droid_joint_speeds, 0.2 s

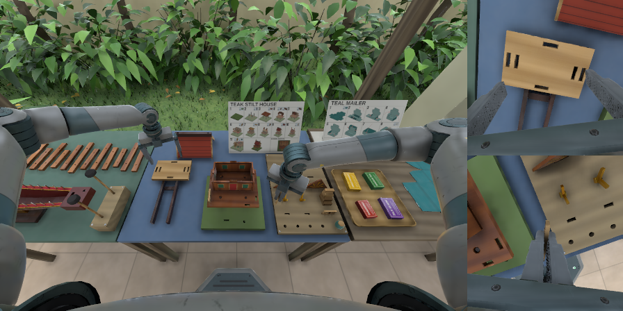R joints 79 42 -109 126 -113 74 -61, 448 -185 906, 0 0 -100, -51 -86 0, 5. L joints 84 43 -109 83 88 -67 61, 660 331 901, 0 0 -100, 34 -94 0, 128. Torso joints 830. Base. Head 0 50. Camera 134 0 1550, 64 0 -77, 0 -100 0

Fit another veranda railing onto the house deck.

[0.09, -0.29, 0.01, -0.06, 0.11, 0.04, -0.51, 1.00, 0.00, 0.00, 0.00, 0.00, 0.00, 0.00, 0.00, 0.00, 0.000, 0.000, 0.000, 0.00, 0.00, 0.00]
